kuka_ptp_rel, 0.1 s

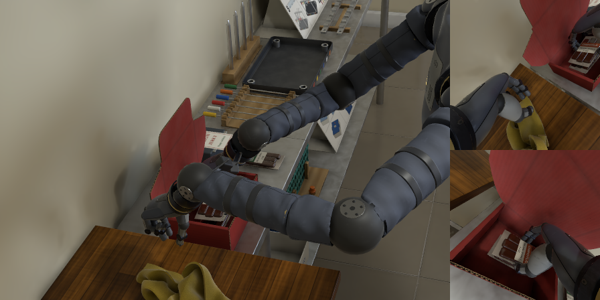R joints 48 0 -60 72 7 -83 66, 610 39 68, 0 0 -100, 98 -18 0, 56, tips 15 12 124, 24 82 126, 6 84 125, -10 43 56, -22 42 51. L joints 70 52 -73 79 82 -52 -7, 650 289 168, 0 0 -100, -86 51 0, 23, tips 15 -28 124, 24 -65 126, 6 -65 125, -10 -40 67, -22 -39 60. Torso joints 743. Camera 293 1419 1182, 16 -81 -57, -99 -15 -7

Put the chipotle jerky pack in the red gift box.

R: PTP_REL {A1 -0.41, A2 -0.15, A3 -0.14, A4 -0.88, A5 -0.38, A6 0.98, A7 0.19}
R: GRIP(41.0)
